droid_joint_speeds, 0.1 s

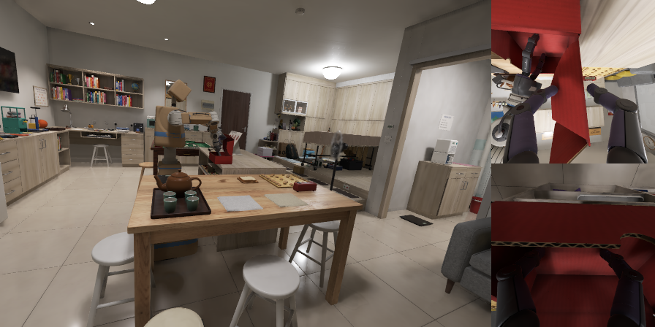R joints 100 -11 -118 78 -62 -4 91, 443 -20 19, 30 0 -95, 2 100 1, 88, tips 0 -53 146, 0 52 147. L joints 94 37 -108 77 -21 37 -18, 526 111 157, 15 -84 -53, 98 18 0, 46, tips 0 30 146, 0 -33 146. Torso joints 457. Base. Camera -91 -1855 386, 39 90 -19, 92 -38 9

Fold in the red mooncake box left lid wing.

[0.00, 0.00, 0.00, 0.00, 0.00, 0.00, 0.00, 0.27, 0.000, 0.000, 0.000, 0.000, 0.000, 0.000, -0.02, -0.07, 0.02, -0.02, 0.00, -0.04, 0.02, 0.69, 0.000, 0.000, 0.000, 0.000, 0.012, 0.010, 0.000, 0.000, 0.000, 0.00]
